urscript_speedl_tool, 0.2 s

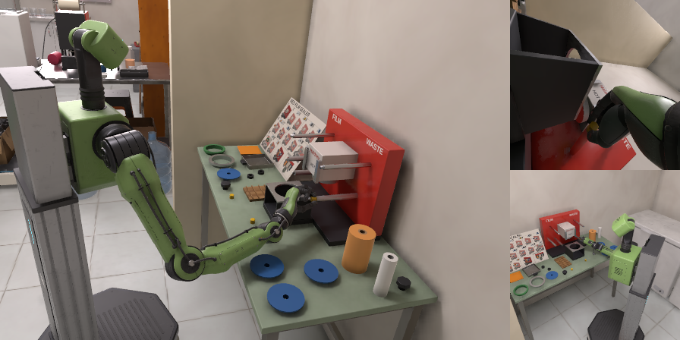R 251 648 1114, 91 11 39, -20 -72 67, 9, tips 14 32 124, 24 57 124, 6 56 123, -10 43 56. Base. Camera 775, 3 44 90, 100 -8 0

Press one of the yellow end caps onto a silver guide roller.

speedl(in_tool([0.012, 0.000, -0.010, 0.00, 0.00, 0.00]), a=5)
rq_move(255)
set_thumb([-0.005, 0.000, 0.000])
set_index([0.005, 0.009, 0.005])
set_middle([-0.001, -0.013, -0.011])
set_ring([0.000, 0.000, 0.000])
set_base([0.000, 0.000, 0.00])
